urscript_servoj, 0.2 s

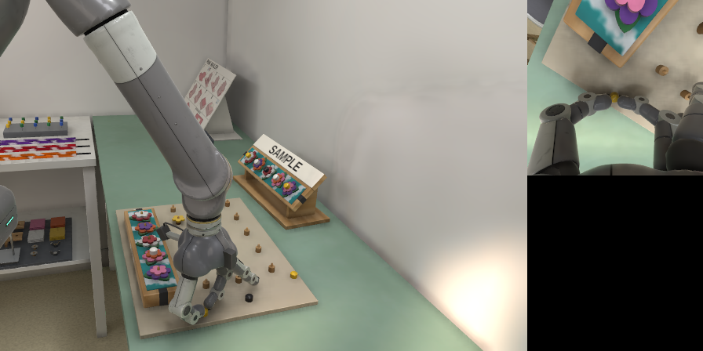R joints 5 29 2 119 -8 35 -63, 530 -20 21, 2 3 -100, 64 77 3, 8, tips 0 -18 158, 30 124 158, 0 14 161, -30 121 160. Torso joints 707. Base. Camera 512 -727 585, 14 92 -38, 99 -13 7
servoj([0.0867, 0.5109, 0.0337, 2.0760, -0.1384, 0.6175, -1.1081])
rq_move(241)
set_thumb([0.000, -0.018, 0.158])
set_index([0.030, 0.124, 0.158])
set_middle([0.000, 0.014, 0.161])
set_ring([-0.030, 0.121, 0.160])
set_torso([0.707])
set_base([0.000, 0.000, 0.0000])

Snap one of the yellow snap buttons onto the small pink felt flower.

servoj([0.0820, 0.4706, 0.0322, 2.0792, -0.1487, 0.6605, -1.1077])
rq_move(255)
set_thumb([0.000, -0.014, 0.156])
set_index([0.030, 0.117, 0.163])
set_middle([0.000, 0.007, 0.156])
set_ring([-0.030, 0.114, 0.166])
set_base([0.000, 0.000, -0.0001])
